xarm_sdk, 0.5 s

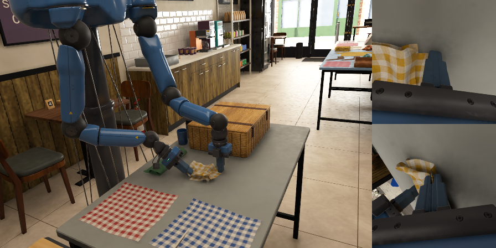R 417 -30 821, 72 19 -67, -68 0 -73, 3. L 528 59 813, 1 -1 -100, 100 -1 1, 0. Base. Camera 993 -974 1451, -49 80 -34, 87 49 -7
right.set_servo_cartesian([417.0, -30.0, 821.4, -132.5, 7.5, -82.1])
right.set_gripper_position(30)
left.set_servo_cartesian([528.4, 59.1, 813.3, 179.6, 0.4, 89.4])
left.set_gripper_position(0)
base.move(0.0, 0.0, 0.0)

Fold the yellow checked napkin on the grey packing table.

right.set_servo_cartesian([419.5, -29.6, 824.7, -132.5, 7.5, -82.1])
right.set_gripper_position(139)
left.set_servo_cartesian([528.3, 59.1, 822.5, 179.5, 0.4, 89.4])
base.move(0.1, 0.0, 0.0)
